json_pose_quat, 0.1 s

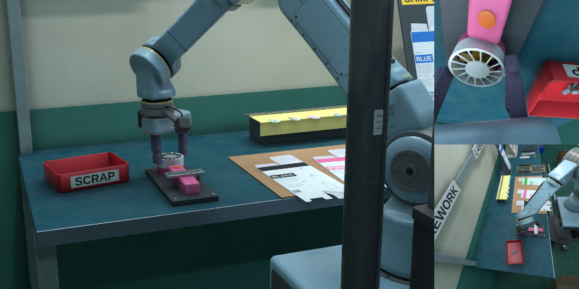R 505 317 49, 0 0 -100, -49 87 0, 63. Camera -804 646 434, 91 -32 -26, -33 -94 -1
{"arm": {"position": [0.505, 0.317, 0.049], "rotation": [0.002, -0.253, 0.968, -0.002], "gripper": 0.063}}

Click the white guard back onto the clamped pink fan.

{"arm": {"position": [0.505, 0.317, 0.067]}}
